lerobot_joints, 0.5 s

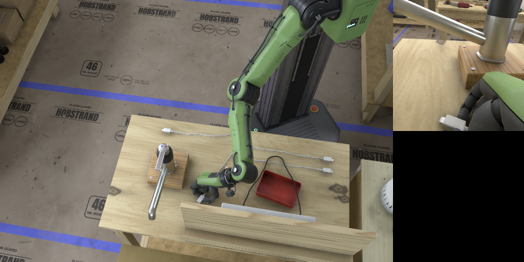R joints 14 46 64 -89 137, 387 -671 -3, 27 -38 -89, -81 -59 1, 4, tips 19 33 107, 19 59 109, 7 45 63, -10 43 56. Torso joints 746. Base. Camera 858 -814 1393, -46 14 -88, 36 93 -4
{"j1.pos": 13.5, "j2.pos": 46.4, "j3.pos": 63.6, "j4.pos": -89.2, "j5.pos": 136.8, "grip.pos": 5, "thumb_x.pos": 19.4, "thumb_y.pos": 32.6, "thumb_z.pos": 107.1, "index_x.pos": 18.6, "index_y.pos": 58.6, "index_z.pos": 108.5, "middle_x.pos": 6.5, "middle_y.pos": 45.3, "middle_z.pos": 63.0, "ring_x.pos": -10.0, "ring_y.pos": 43.5, "ring_z.pos": 56.2, "t1.pos": 745.9, "forward.pos": 0.0, "left.pos": 0.0, "turn_left.pos": 0.0}

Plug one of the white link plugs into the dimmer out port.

{"j1.pos": 7.0, "j2.pos": 50.7, "j3.pos": 75.1, "j4.pos": -92.5, "j5.pos": 133.8, "grip.pos": 1, "thumb_x.pos": 19.4, "thumb_y.pos": 49.2, "thumb_z.pos": 96.7, "index_x.pos": 22.0, "index_y.pos": 41.6, "index_z.pos": 97.4, "middle_x.pos": 6.5, "middle_y.pos": 45.8, "middle_z.pos": 61.5, "ring_x.pos": -10.0, "ring_y.pos": 43.5, "ring_z.pos": 55.2, "t1.pos": 745.8, "forward.pos": 0.0, "left.pos": 0.0, "turn_left.pos": 0.0}
